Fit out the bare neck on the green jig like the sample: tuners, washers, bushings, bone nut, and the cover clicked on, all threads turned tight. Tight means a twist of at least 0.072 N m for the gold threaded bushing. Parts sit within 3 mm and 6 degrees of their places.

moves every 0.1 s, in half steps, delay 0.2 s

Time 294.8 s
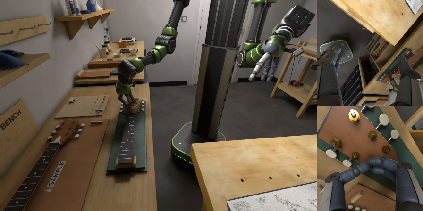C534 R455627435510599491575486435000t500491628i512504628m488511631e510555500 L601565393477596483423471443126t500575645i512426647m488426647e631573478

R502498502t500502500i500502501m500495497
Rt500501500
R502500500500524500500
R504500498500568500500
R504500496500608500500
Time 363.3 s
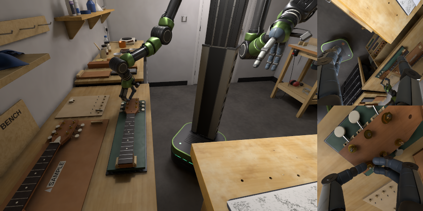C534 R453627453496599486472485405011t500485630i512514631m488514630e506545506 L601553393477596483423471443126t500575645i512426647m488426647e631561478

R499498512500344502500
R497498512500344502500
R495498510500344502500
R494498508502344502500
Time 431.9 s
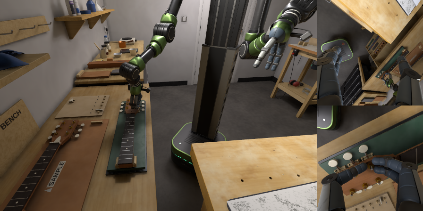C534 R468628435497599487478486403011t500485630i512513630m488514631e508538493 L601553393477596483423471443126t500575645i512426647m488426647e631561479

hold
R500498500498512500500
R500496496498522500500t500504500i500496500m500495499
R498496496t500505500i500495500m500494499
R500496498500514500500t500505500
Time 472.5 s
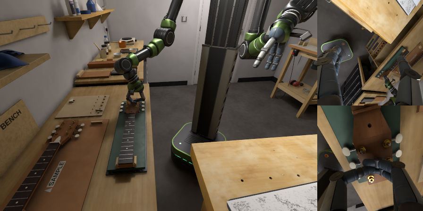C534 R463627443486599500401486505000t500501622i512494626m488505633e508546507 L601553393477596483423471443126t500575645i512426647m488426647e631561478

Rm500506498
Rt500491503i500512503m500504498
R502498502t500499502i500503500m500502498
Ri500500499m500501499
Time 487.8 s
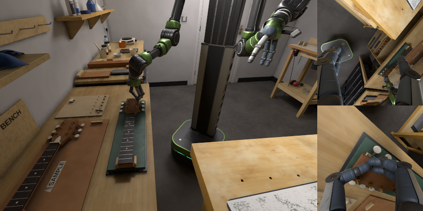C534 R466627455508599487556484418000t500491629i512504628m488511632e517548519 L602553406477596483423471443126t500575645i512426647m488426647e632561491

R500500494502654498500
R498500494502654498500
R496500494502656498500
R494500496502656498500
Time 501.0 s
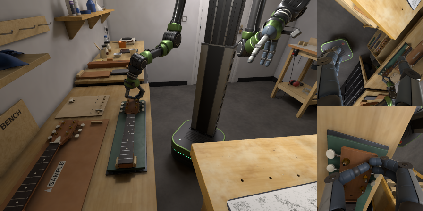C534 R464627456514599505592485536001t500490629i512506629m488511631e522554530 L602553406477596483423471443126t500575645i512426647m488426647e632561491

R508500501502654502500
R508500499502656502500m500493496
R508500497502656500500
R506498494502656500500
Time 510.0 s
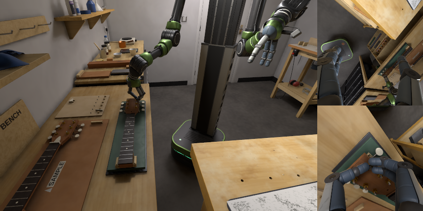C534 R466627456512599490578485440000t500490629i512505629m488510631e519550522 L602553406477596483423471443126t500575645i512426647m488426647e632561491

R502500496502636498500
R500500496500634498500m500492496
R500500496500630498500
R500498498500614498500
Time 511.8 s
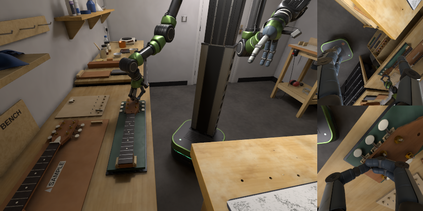C534 R466627454492599488443486419000t500492628i512499626m488512632e509542512 L602553406477596483423471443126t500575645i512426647m488426647e632561491

R500500502500566500500i500493495
R498498502498584498500
R498498502498594498500t500518487i500493495m500476484
R498498502500598498500
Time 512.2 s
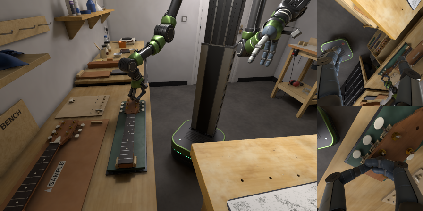C534 R466627453489599490427486433000t500492628i512498626m488512632e508542513 L602553406477596483423471443126t500575645i512426647m488426647e632561491

R498500502500598498500t500519486i500492494m500476483
R498500502500598498500
R498500504500592498500t500520484i500491493m500474481
R498500504500582498500
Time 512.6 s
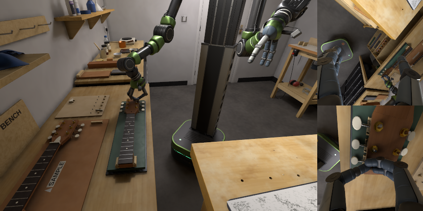C534 R465627453486599497403486478000t500492628i512498626m488512632e508543516 L602553406477596483423471443126t500575645i512426647m488426647e632561491

R498500504498572500500
R500500504498562500500
R500500504498556500500t500521483i500491492m500472479
R498500502498552500500
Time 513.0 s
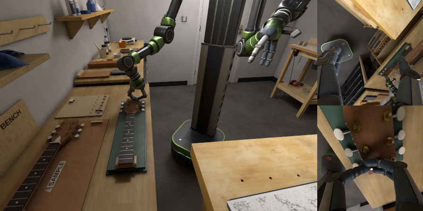C534 R464627453486599503402486517000t500492628i512497626m488513632e508545518 L602553406477596483423471443126t500575645i512426647m488426647e632561491

R496498502498550500500t500521483i500490492m500471477
R496498502500550500500
R496498502500550500500t500522483i500490492m500471476
R496498500500548500500
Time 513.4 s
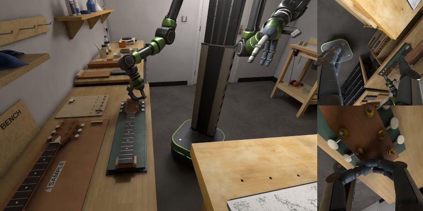C534 R464628454488599506413486547000t500493628i512497626m488512633e511548522 L602553406477596483423471443126t500575645i512426647m488426647e632561491

R494498500498548500500
R494498500498548500500
R494498500498540500500
R494498500498528500500
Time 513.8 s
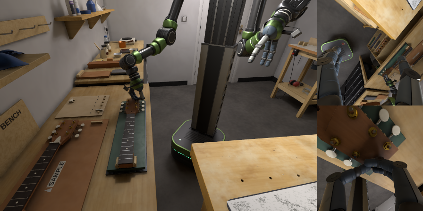C534 R464628454490599510426486566000t500493628i512497626m488512633e512549523 L602553406477596483423471443126t500575645i512426647m488426647e632561491

Rt500521484i500490492m500470475
hold
hold
R498498500500500502500
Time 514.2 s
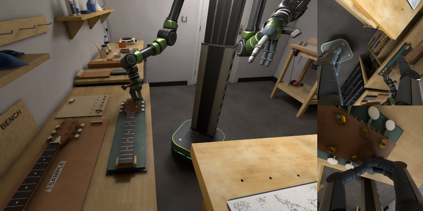C534 R464627454492599511439487578000t500493628i512497626m488512633e513550525 L602553406477596483423471443126t500575645i512426647m488426647e632561491

Rm500470474
hold
R496498502500502500500
R496498502500516500500
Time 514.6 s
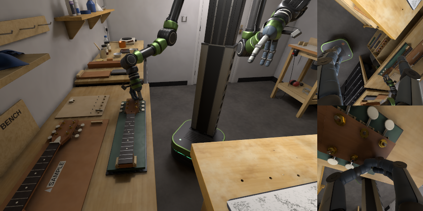C534 R464627454492599511440487579000t500493628i512497626m488512633e513550525 L602553406477596483423471443126t500575645i512426647m488426647e632561491

R496498502500534500500
R496498502498546500500t500521485m500470473
R490498501498550502500t500523479i500489492m500476482
R490500505500550502500i500488492m500487492
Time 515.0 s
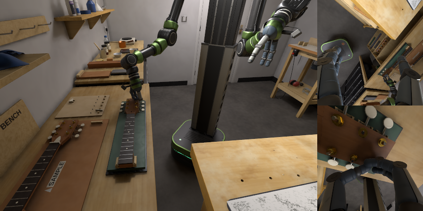C534 R465627454494599512448486584000t500494627i512497626m488506630e514551526 L602553406477596483423471443126t500575645i512426647m488426647e632561491

R494500508500550500500t500518484m500490496
R495498510500542500500
R495500510m500490495
Rt500519483i500490493m500489493
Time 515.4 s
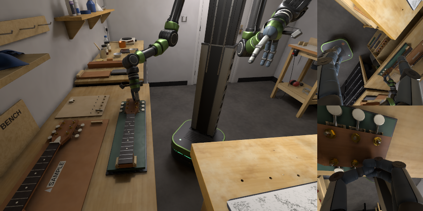C534 R464627453496599513469487594000t500499624i512495624m488495623e516552527 L602553406477596483423471443126t500575645i512426647m488426647e632561491

Rt500519483i500489493m500489493
R497500510500502502500
Rt500519483
hold
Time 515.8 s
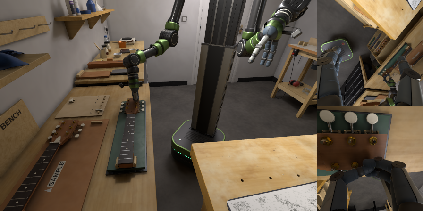C534 R464627453498599513481487597000t500500625i512494625m488494624e516552528 L602553406476596483423471443126t500575645i512426647m488426647e632561491

Ri500489492m500489493
R500498504500500500500
hold
hold
Rt500519483
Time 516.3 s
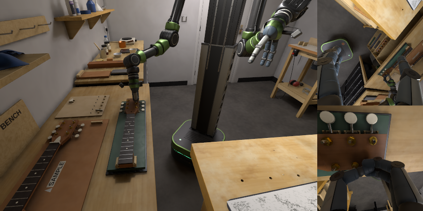C534 R464627453497599513482487597000t500500625i512493625m488493625e517552528 L602553406477596483423471443126t500575645i512426647m488426647e632561491

hold
Ri500490493
Rt500515486i500492495m500493495
Rt500512489i500495497m500495497
R500498504500500500500t500509493i500498499m500498500
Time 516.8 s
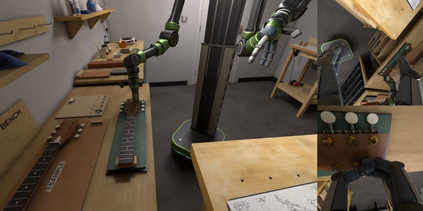C534 R464627453497599513482487597000t500501625i512493625m488493625e517552528 L602553406477596483423471443126t500575645i512426647m488426647e632561491

Rt500505495i500500501m500501501
Rt500502498i500502502m500503502
Rt500498500i500505503m500505503
R500498502500500500500t500496501i500506504m500507504
Rt500496501i500506504
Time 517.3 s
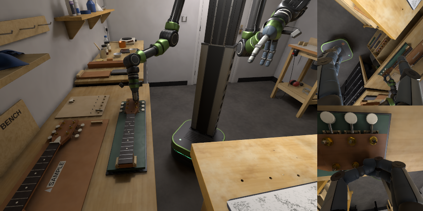C534 R464627453498599513482487598000t500500626i512496627m488496626e517552528 L602553406477596483423471443126t500575645i512426647m488426647e632561491

Rt500496501i500506504m500507505
Rt500492502i500512505m500512505
Rt500491502m500512506
Rt500491502i500513505m500513506
R500500504t500487503i500516506m500516506
R500500506498498500500t500483503i500520506m500520506
Rt500481503i500521506m500521506
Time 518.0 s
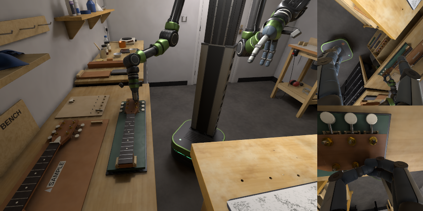C534 R464627453498599513482487598000t500498624i512498626m488498626e517552528 L602553406477596483423471443126t500575645i512426647m488426647e632561491

R500502506t500491502i500510502m500516505
Rt500497501i500503500m500509502
Rt500500502i500499499m500501500
Rt500502503i500498499m500497499
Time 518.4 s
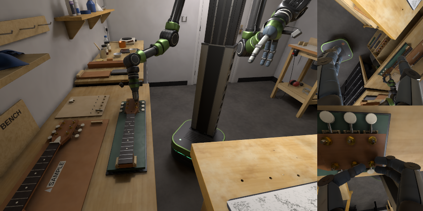C534 R464627453498599512482487597020t500482627i512518632m488519632e517552528 L602553406477596483423471443126t500575645i512426647m488426647e632561491

Rt500502503
Rt500502502i500498499m500497499
Rt500502502
hold
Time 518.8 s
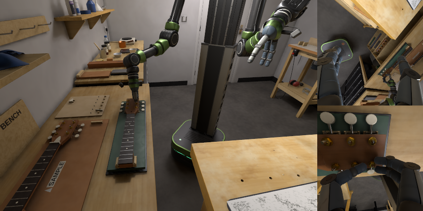C534 R463627453498599512482488598015t500485629i512517632m488517632e517552528 L602553406477596483423471443126t500575645i512426647m488426647e632561491

Ri500499500m500499500
Rt500500501i500499500m500499500
R502498502
R502494502i500499500m500499500
hold
R500494502t500499500
Rt500499499
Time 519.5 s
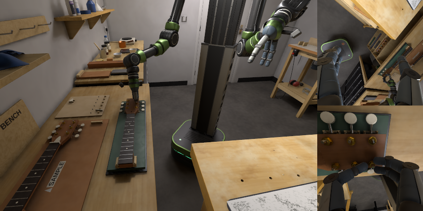C534 R464627453498599512482487597011t500486631i512515631m488515631e517552528 L602553406477596483423471443126t500575645i512426647m488426647e632561491

hold
Rt500499499
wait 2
R498502506502478500500
R498504508504452502500
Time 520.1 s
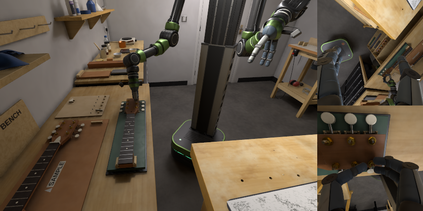C534 R463626453498599513482487597012t500485630i512514631m488514631e517552528 L602553406477596483423471443126t500575645i512426647m488426647e632561491

R498504508504420502500
R500502504502400500500
R502500500500386498500
R504498496500382498500
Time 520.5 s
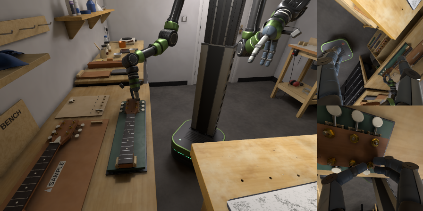C534 R463627454493599513456485589012t500485630i512514631m488514631e515551527 L602553406477596483423471443126t500575645i512426647m488426647e632561491

R506498496500378498500
R508498499500378498500
R510496499500378498500
R510498501500382498500
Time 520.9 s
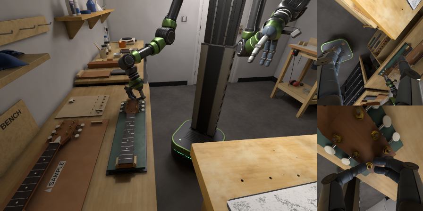C534 R463627454487599507412485545012t500485630i512514631m488514631e510547522 L602553406477596483423471443126t500575645i512426647m488426647e632561491

R508500502500396498500
R506500502500414498500t500505500i500496500m500495500
R504500502500444498500i500495500
Rt500505500i500495500m500494500
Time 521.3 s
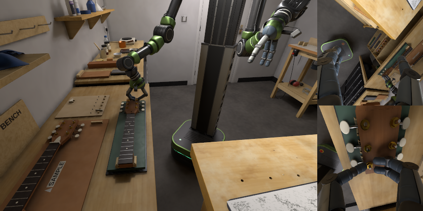C534 R464627453486599498402486485012t500485630i512514631m488514631e507543516 L602553406477596483423471443126t500575645i512426647m488426647e632561491

R504500502t500501500i500495500m500494500
Ri500495500m500499500
Rt500502499i500499499m500498498
Rt500505497i500499498m500496496
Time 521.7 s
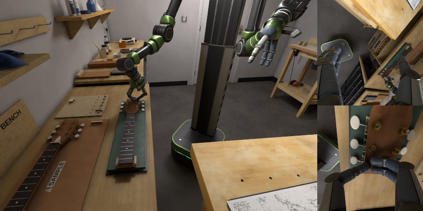C534 R465627453487599496407486467002t500489630i512508631m488510632e507542514 L602553406477596483423471443126t500575645i512426647m488426647e632561491

Rt500507496i500498497m500494496
Ri500497498m500492496
hold
hold
Rm500491495
